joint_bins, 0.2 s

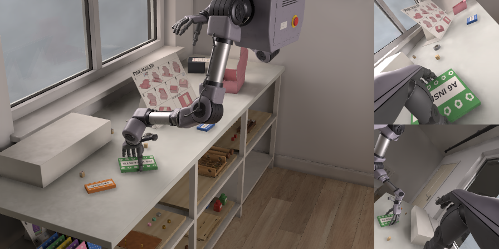R joints 20 24 116 92 -86 -42, 478 -141 1216, 10 57 -82, 14 81 57, 96, tips 15 -12 123, 26 106 124, 5 107 126, -16 107 121, -40 102 103. L joints -7 20 83 53 -55 -55, 376 327 798, -5 -5 -100, -77 64 1, 96, tips 15 7 124, 26 -108 123, 5 -108 123, -16 -108 121, -39 -100 104. Torso joints 706. Base. Camera -882 1695 1793, 54 -74 -41, -80 -60 1

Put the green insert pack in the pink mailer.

128 128 128 128 128 128 254 128 128 128 128 128 128 128 128 128 128 128 128 128 128 128 123 132 144 125 123 140 226 128 128 128 128 128 128 128 128 128 128 128 128 128 128 128 128 128 128 128
